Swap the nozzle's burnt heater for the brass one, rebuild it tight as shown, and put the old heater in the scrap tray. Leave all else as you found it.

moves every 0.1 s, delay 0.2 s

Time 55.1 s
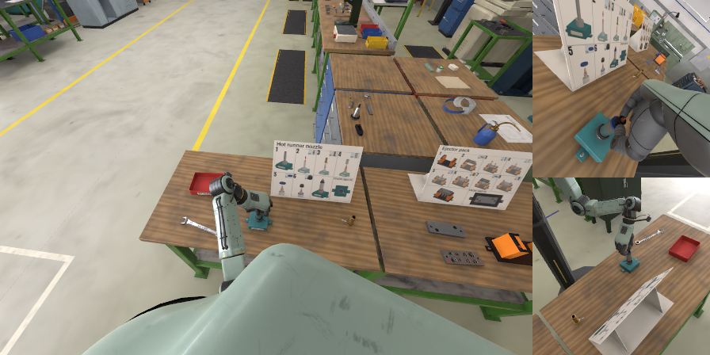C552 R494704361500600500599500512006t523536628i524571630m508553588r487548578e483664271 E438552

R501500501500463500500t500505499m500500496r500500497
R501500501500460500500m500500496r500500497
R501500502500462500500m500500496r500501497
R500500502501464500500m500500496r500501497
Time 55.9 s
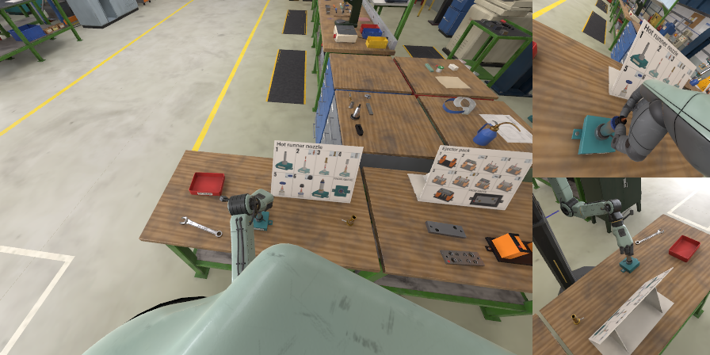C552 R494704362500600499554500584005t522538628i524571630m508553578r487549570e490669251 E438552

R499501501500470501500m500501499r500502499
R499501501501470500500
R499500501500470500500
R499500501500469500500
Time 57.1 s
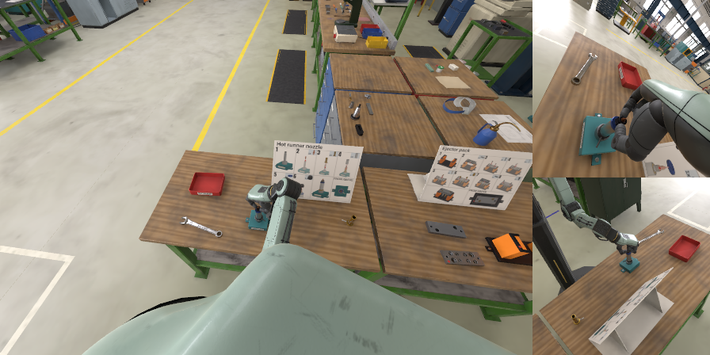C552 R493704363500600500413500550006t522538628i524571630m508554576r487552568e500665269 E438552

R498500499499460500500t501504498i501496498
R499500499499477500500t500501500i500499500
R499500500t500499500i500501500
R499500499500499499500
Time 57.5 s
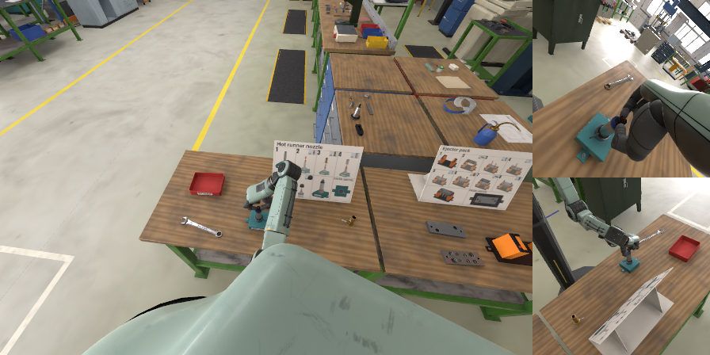C552 R493704363500600500400500491006t522538628i524571630m508554576r487552568e503656286 E438552

R500500500501505499500t500499500i500501500
R501501501500524500500t500499500i500501500
R502501500500540500500t500496500i499504500
R502500499501545500500t501492501i499509499m500499505r500498504
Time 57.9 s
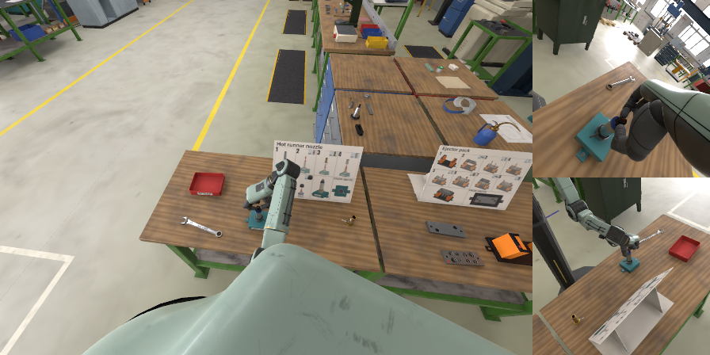C552 R493704363500600500400500496008t522536628i524573630m508554576r487552568e503656288 E438552

R502499499501545500500t501501500i500499500m500498514r500496512
R502499499501543500500t500505500
R501500500501540500500t500505500i501496501
R501500500501530500500t500504500i501496500
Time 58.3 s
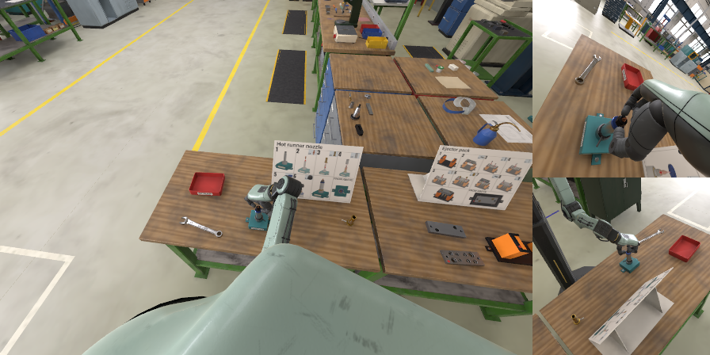C552 R494704363500600499420501559013t522532629i523577630m508552585r487548576e500664271 E438552

R501499500501514500500t500498500i500495500
Ri500495500
Rt500500499i500499499
Rt501504498i501497497m500500497r500501498
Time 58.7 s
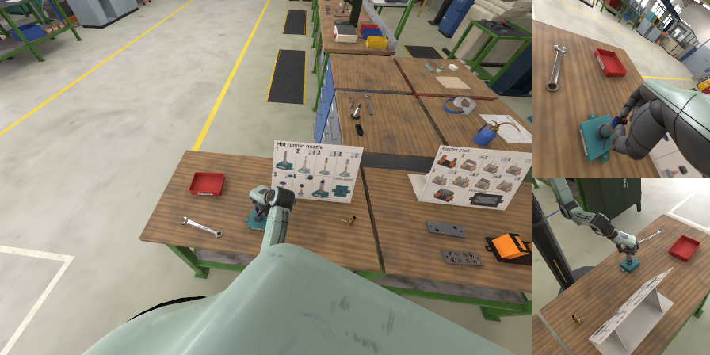C552 R494704363499600500445500583008t522535629i524571631m508552590r487548579e497668260 E438552

R500500500500492499500t501507497i501495496m500499496r500500496
R499500500500476500500t501506498
R498500501500464500500t500506498i501493497m500500496r500500497
R498500501500459500500m500500496r500500497
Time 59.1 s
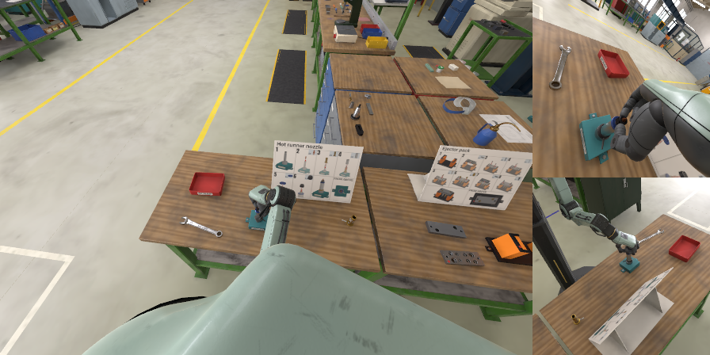C552 R494704363500600500437500577005t523537627i524571630m508552587r487548577e497667261 E438552

R498500501499458500500m500500496r500500497
R498499500499457500500m500500496r500501497
R498499500499466501500m500500496r500501497
R499499500499483501500
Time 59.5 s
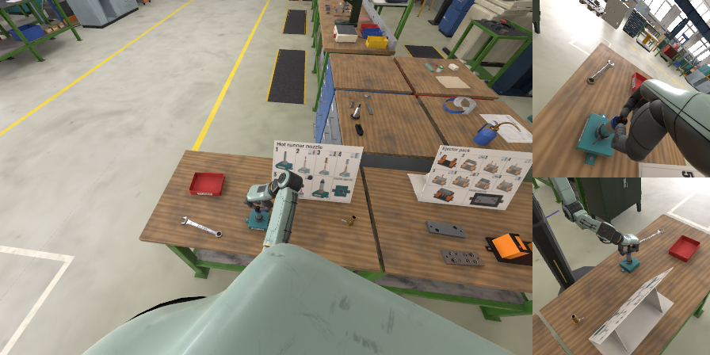C552 R493705363501600500403501525004t522538628i524571630m508552582r487548573e502662276 E438552

Rm500501497r500501497
hold
hold
R500495500i501493497m500501498r500501498
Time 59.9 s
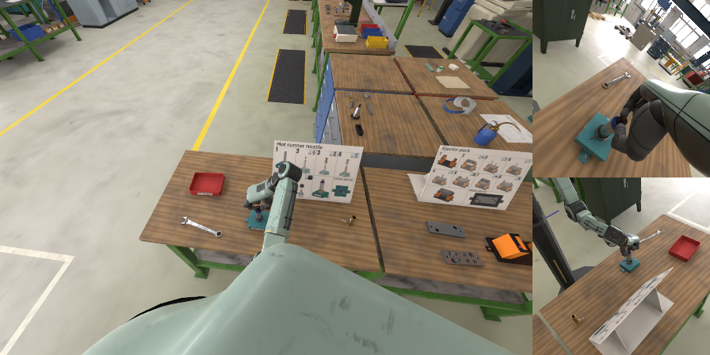C552 R493704363500600500400500501005t522538628i524571630m508553578r487550569e503657285 E438552

R500490500500501500500
R500487500500506500500t501505499i501494498m500501499r500501499
R501487499500512500500
R501486499500520500500i501494497
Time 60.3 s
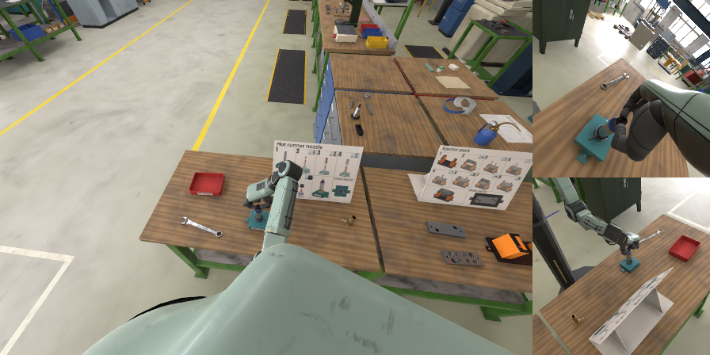C552 R493701363500600500400500503005t522538628i524571630m508554575r486551567e503657285 E438552

R501485500500526500500
R501488500500524500500
R501492500500518500500
R500496500500510500500
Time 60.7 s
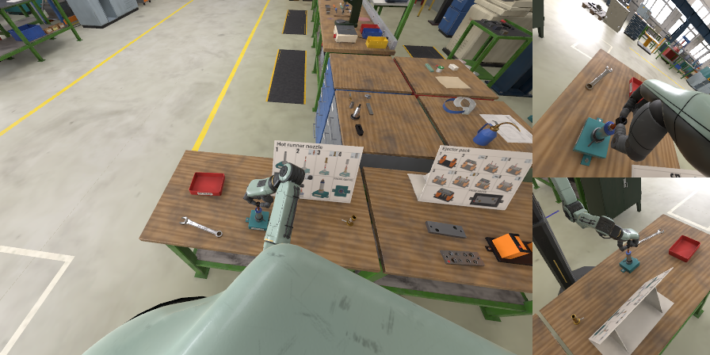C552 R493695363500600500406500535006t522537628i524571631m508554575r486551567e503661279 E438552

R500499500500504500500
hold
hold
hold
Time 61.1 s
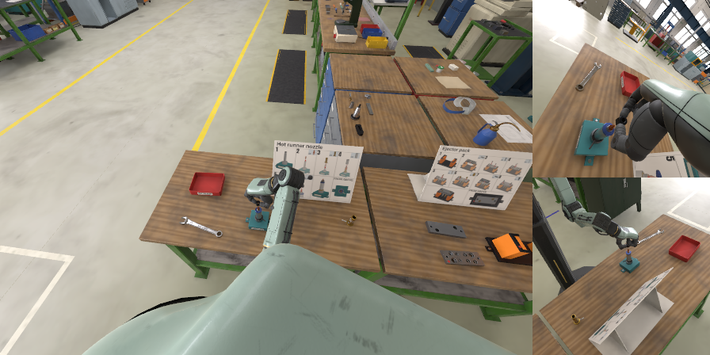C552 R493694363500600500412500548006t522537628i524571631m508554575r486551567e502662274 E438552

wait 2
R490506497500501500500
R478514493500503500500
R465522488500505500500
R456527485501506500500
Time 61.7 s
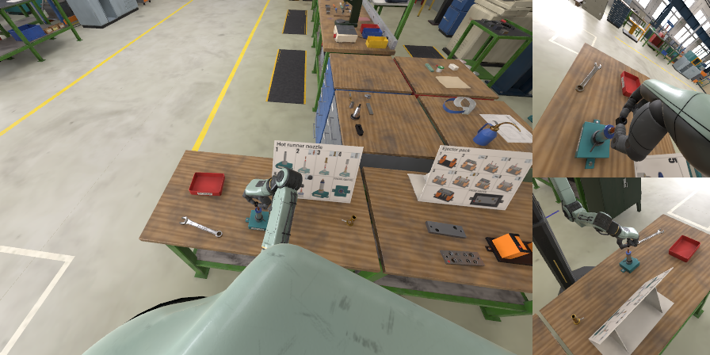C552 R492695363500600500412500548006t522537628i524571631m508554575r486551567e501663273 E438552

R454530484501506500500
R457532485500506500500
R470538489501506500500
R484545494501506501500
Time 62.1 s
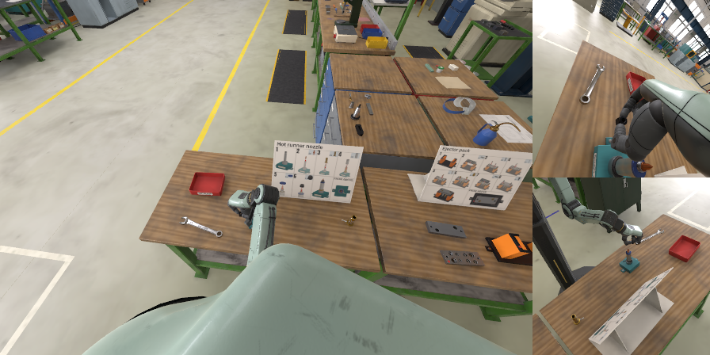C552 R474706357500600500417500555006t522537628i524571631m508554575r486551567e494667261 E438552

R494546497501505501500
R498542499501504500500
R500532500501503500500
R501522500
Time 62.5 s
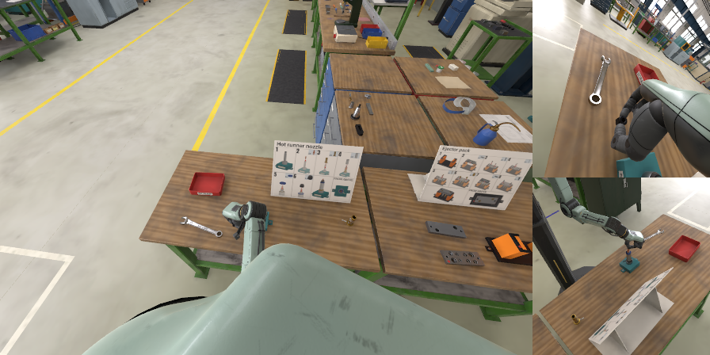C552 R465727354500600499422501563006t522537628i524571631m508554575r486551567e492669253 E438552

R501511500
hold
hold
hold
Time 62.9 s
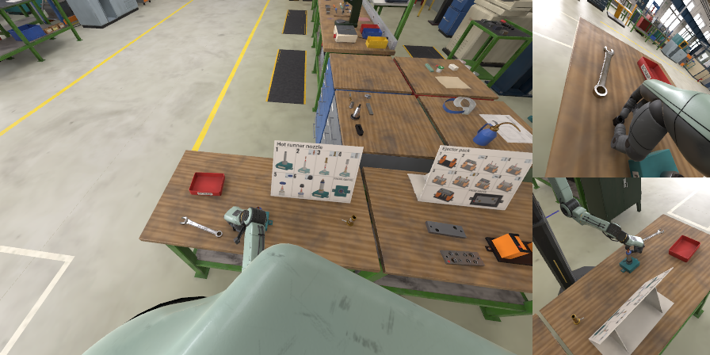C552 R465735354500600500423500564005t522537628i524570630m508554575r486551567e492669253 E438552

Rt500503499i500497499
Rt500501500i500499500
Rt500499500i500501500
hold
Rt500499500i500501500
Rt500498500i500501500
Rt500496500i499503500
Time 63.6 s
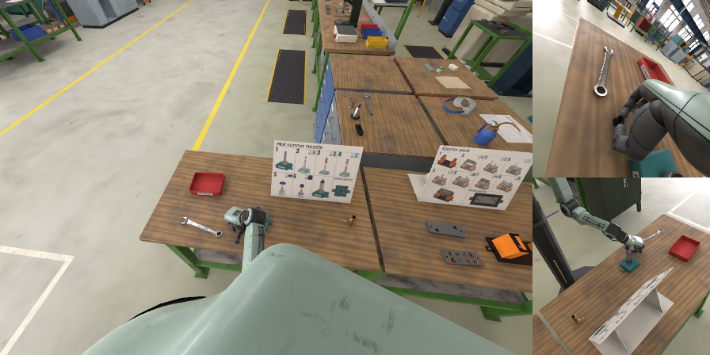C552 R465735354500600500423500564007t522537628i524571630m508554575r486551567e491669253 E438552

R500500500t501492502i499509500m500499504r500499503
Rt500493500i498510500m500498508r500499506
R500496500t500499500i499504500m500498509r500499507
R500486500t500500499i500503500m500499508r500499507
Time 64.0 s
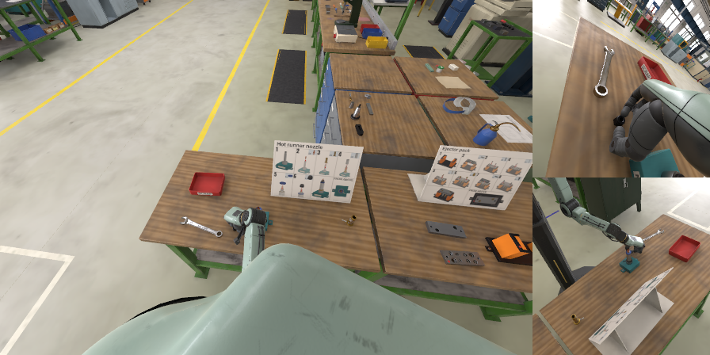C552 R465735354500600500423500564016t522530629i523578630m508553578r487551569e492669253 E438552

R502474501t500497500i500505500m500500506r500499506
R509460503t500495500i499506500m500501504r500499504
R518452506t500497500r500499503
R528452510499499500500
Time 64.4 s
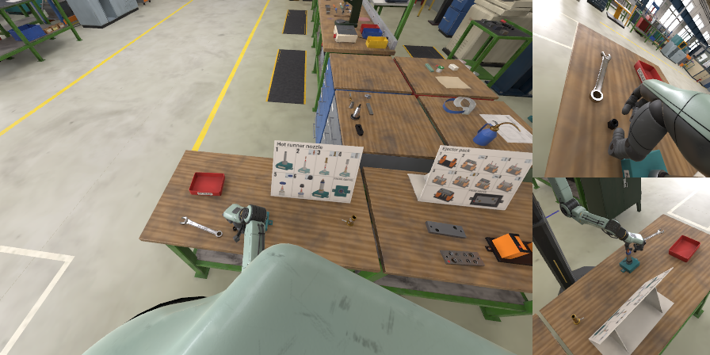C552 R466727354500600500423500564021t522528628i523584630m508552588r487549578e492669252 E438552

R537455513
R541456514499499500500
R539458513499498500500
R534468511
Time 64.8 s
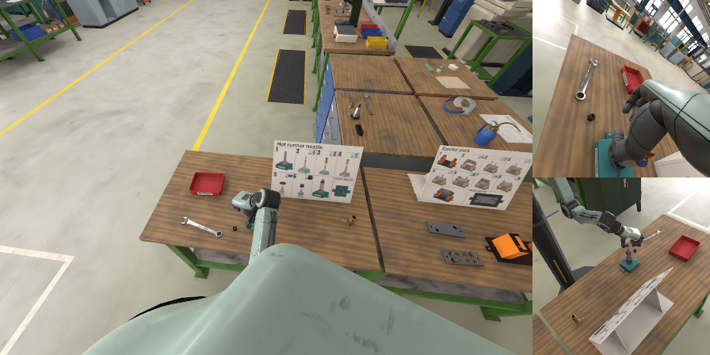C552 R479706358500600501423500563025t522526628i522587630m508553589r487548580e494668258 E438552

R527482509
R517507506
R507528503
R501531501
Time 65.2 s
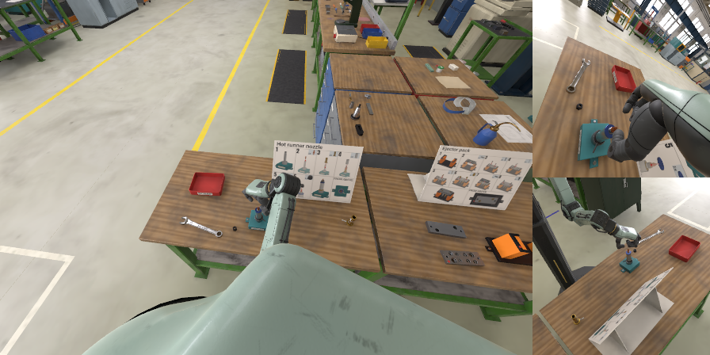C552 R492694362500600500422500562025t522526628i522587630m508553589r487548580e499665268 E438552

R499523499t500502500i500498500
R500512499t500505500i501495500
hold
R500500500i501495500
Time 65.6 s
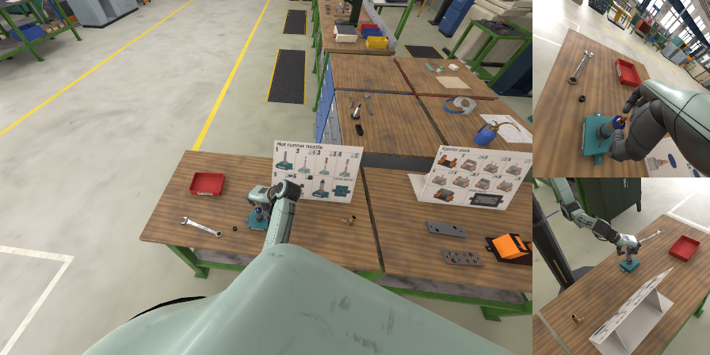C552 R494706363500600499422500562024t522526628i522586630m508553589r487548580e500665267 E438552

Rt500502500i500495500
hold
Rt500502500i500495500
Rt500503500i501495500
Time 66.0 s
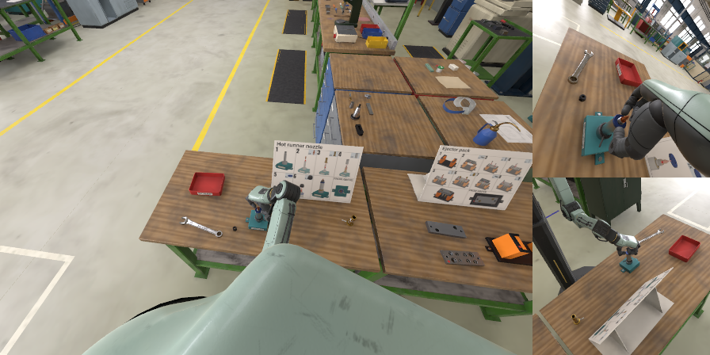C552 R494707363500600500422500562015t522531628i523579630m508553589r487548580e499665267 E438552

Rt500503500i500498500
Rt500500499
Rt500502499i500497499m500500497r500500497
Rm500500496r500500496
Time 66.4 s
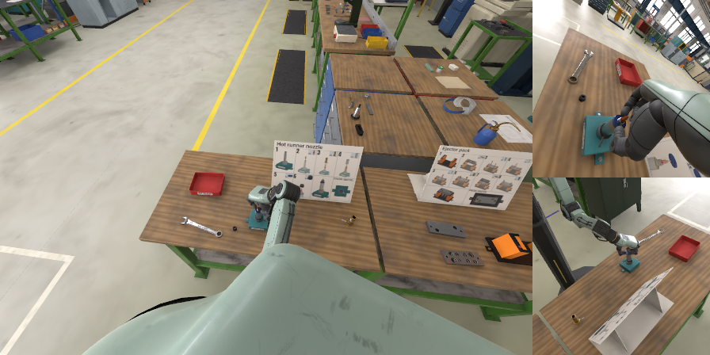C552 R494707363500600500422500562012t522533629i523576631m508553589r487548580e499665267 E438552

Rt500504499i500496498
Ri501496499m500500496r500500496
Rm500500496
R500501500500499500500m500500496r500500497
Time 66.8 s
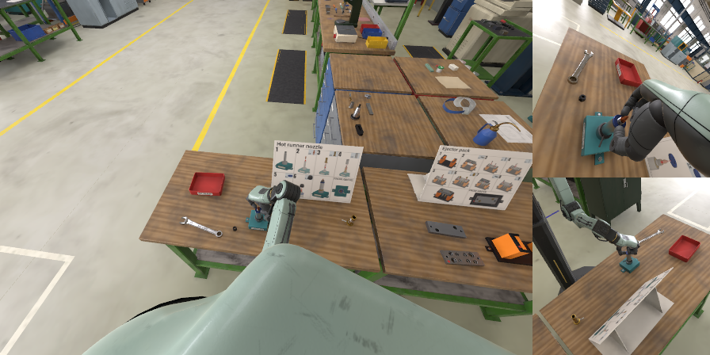C552 R494707363500600500422500562012t522533629i523576630m508553585r487548576e499665267 E438552

Rm500500496r500501497
R500501500500500500500
R500499500m500501497r500501498
R500494500r500501498
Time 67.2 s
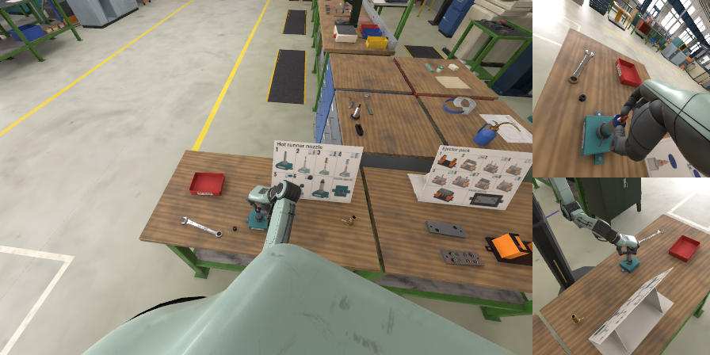C552 R494706363500600500421500562012t522534629i524576631m508553580r487549572e499665267 E438552

R500486500
R499475500
R501470500
R509478503
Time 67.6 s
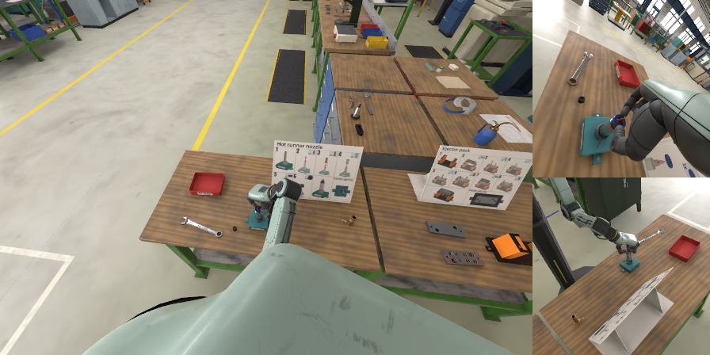C552 R494702363500600500421500562012t522534629i524577631m508554578r487550570e500665267 E438552

R517493507
R524515510
R529533512
R533543512
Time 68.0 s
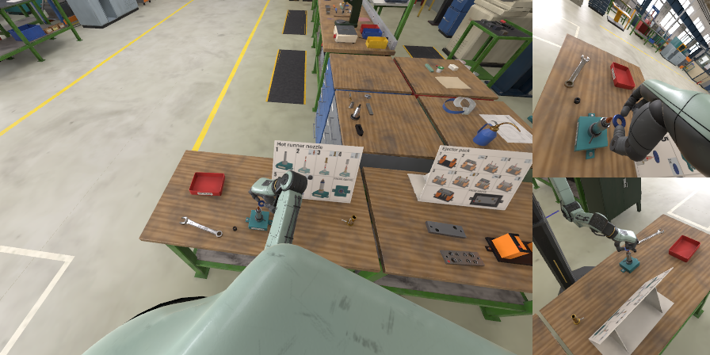C552 R498695365500600500421500562012t522534629i524577631m508554578r487550569e502664272 E438552

R535546512
R534543512
R530541511
R521540508
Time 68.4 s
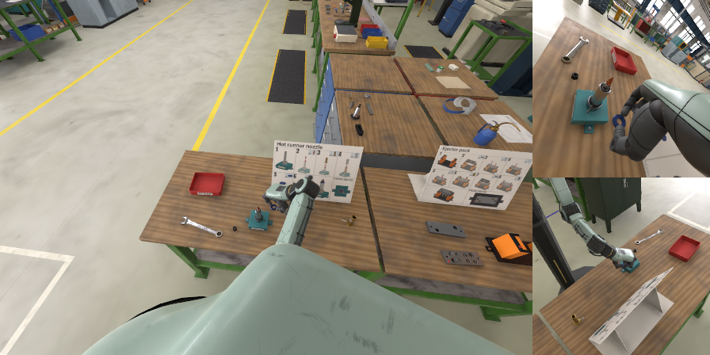C552 R514715371499600499421500562012t522534629i524577631m508554578r487550569e507661276 E438552

R511537504
R504529501
R501520500
R500510500
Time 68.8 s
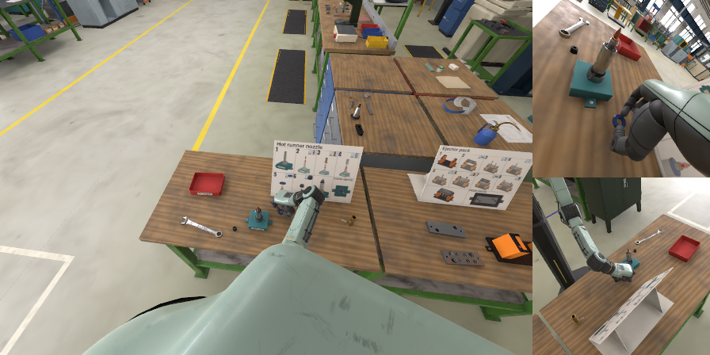C552 R521731373499600499421500562012t522534629i524577631m508554578r487550569e513657283 E438552

hold
hold
Rt500502499i500496498
Rt500501500i500499500
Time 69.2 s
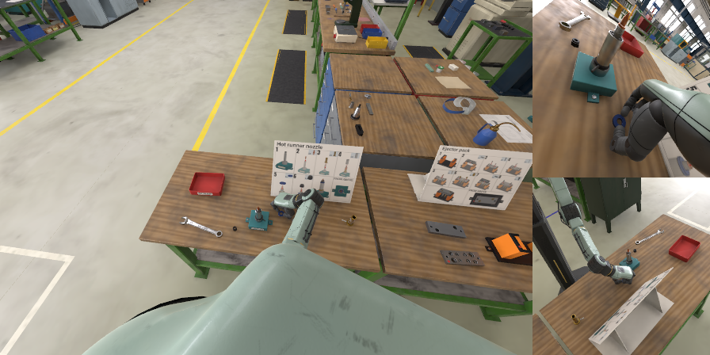C552 R522735374500600500421500562012t522534629i524577631m508554578r487550569e514656284 E438552

Rt500499500i500501500
hold
Rt500499500i500502500
Rt500498500
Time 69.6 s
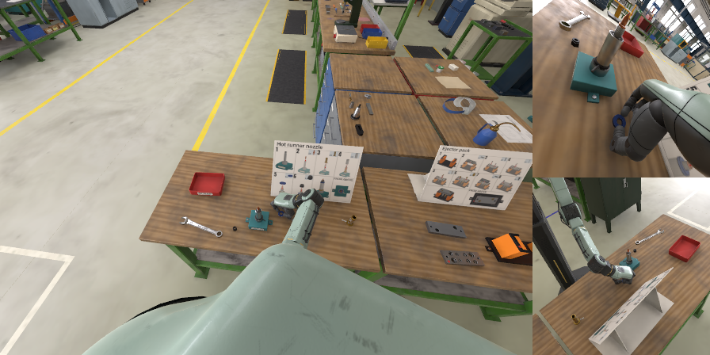C552 R522735374500600500421500562013t522533629i524577631m508554578r487550569e514656284 E438552

Rt500496500i500503500
Rt500493500i499507500m500499503r500499503
Rt500493500i499508500m500499507r500499506
R500495500t500497500m500500507r500499507
R500485500i499504500m500500507r500499506
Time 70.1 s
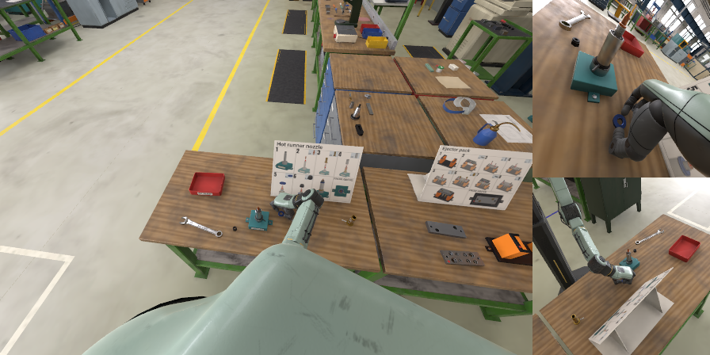C552 R522735374500600500421500562019t522529629i523581631m508553578r487550570e514656284 E438552

R500478500i500501500m500500505r500499504
R500477500
R500481500m500500502r500500502
hold
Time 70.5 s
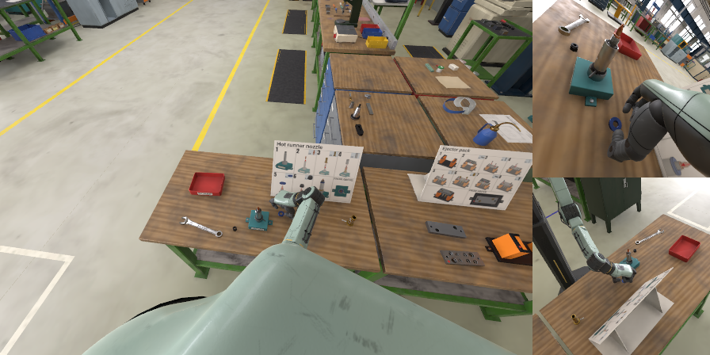C552 R522729374500600500421500562025t522526629i522588631m508553587r487548578e513657282 E438552

R500498500
hold
hold
Ri500500501
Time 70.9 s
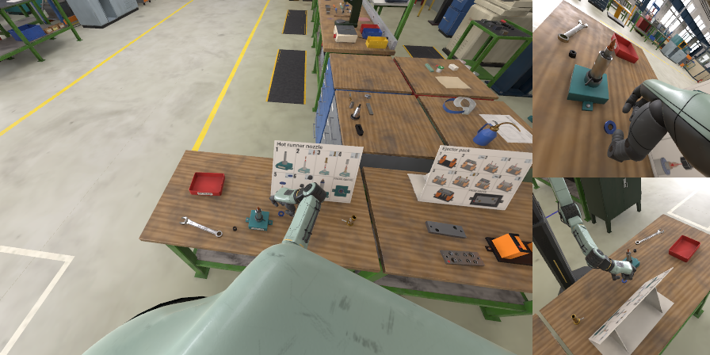C552 R522725374500600500421500562025t522526629i523587631m508553589r487548580e512657282 E438552

Rt500496507i500507509m499500510
Rt500484517i502520518m498509533
Rt499470518i503532516m499540553
Rt500469511i505529507m500566547
Rt498478502i507515500m502555524
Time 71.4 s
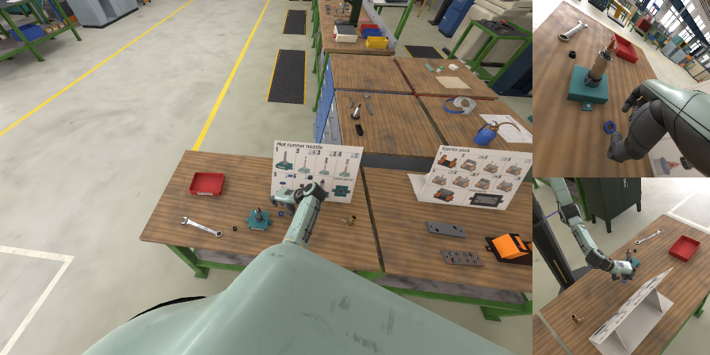C552 R522724374500600500421500562035t522520637i522597642m507553603r487548580e513657282 E438552

Rt498490499i505504499m502536505
Ri503501500m501515500
hold
R500495500t500503501i500494501m500494500
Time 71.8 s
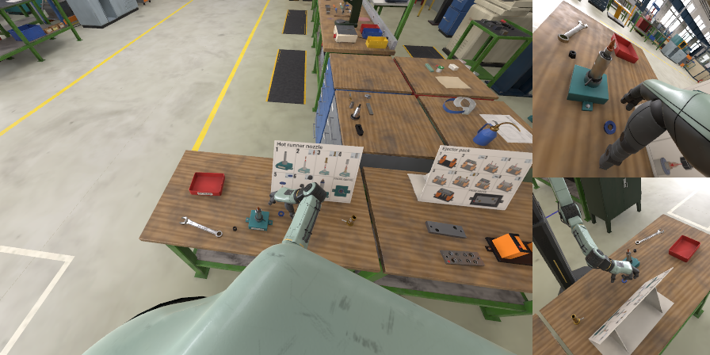C552 R522724374500600500421500562114t520488648i530624649m508618650r487548580e513657282 E438552

R500484500t500506501i500490501m500488500
R498469499t500509501i500488500m500488500
R495455498t500510500i500490500m500490500
R488449495t499510500i500490500m500491500
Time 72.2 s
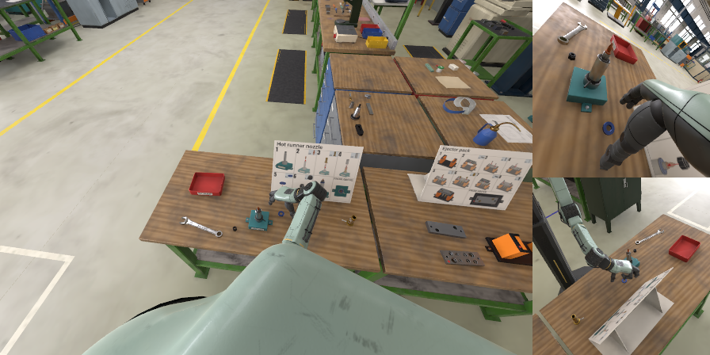C552 R522721374500600500421500562109t520490648i530619650m508618650r487548580e512658281 E438552

R475452490t499511500i500490500m500490500
R462459485t500511500i500489500m500489500
R455469481t500511500i500489500m500489500
R454481481t500510500i500489500m500489500
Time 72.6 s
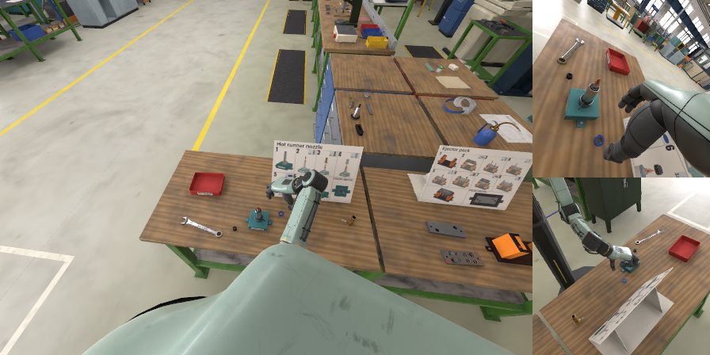C552 R516700371500600501422500562083t519503649i530605650m508606650r487548580e509660279 E438552

R461496484t500510500i500489500m500489500
R472512489t500510500i500495500m500495500
R485529494t500499500i500499500m500499500
R495538498t500503499i500496499m500497499r500500499
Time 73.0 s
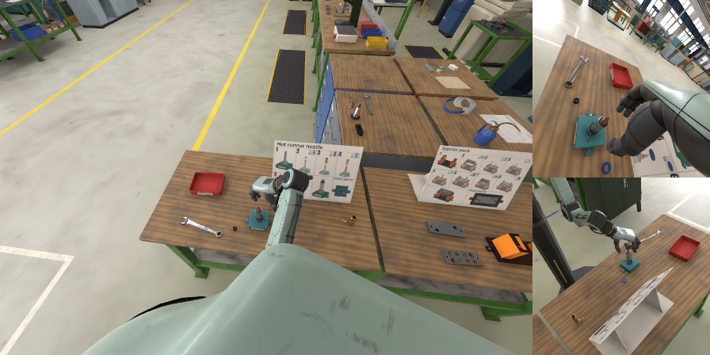C552 R497692364501600500422500562055t519517649i530591650m508591650r487548580e502664271 E438552

R500533500t500501500i500498500m500498500r500500499
R501523500t500505500i500496500m500496500r500501500
R500512500t500505500i500496500m500496500r500500501
R500503499t500505500i500495500m500495500
